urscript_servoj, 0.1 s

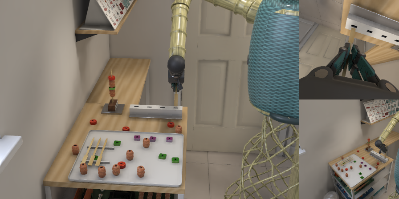R joints 108 24 45 125 81 90 -1, 551 -192 186, 10 -63 -77, 99 15 0, 8. Torso joints 820. Base. Camera 213 1756 1049, 22 -88 -43, -97 -24 0
servoj([1.8915, 0.4260, 0.7801, 2.1899, 1.4149, 1.5689, -0.0239])
rq_move(237)
set_torso([0.820])
set_base([0.000, 0.000, 0.0000])

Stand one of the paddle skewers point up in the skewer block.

servoj([1.8879, 0.4234, 0.7795, 2.1884, 1.4135, 1.5678, -0.0212])
rq_move(255)
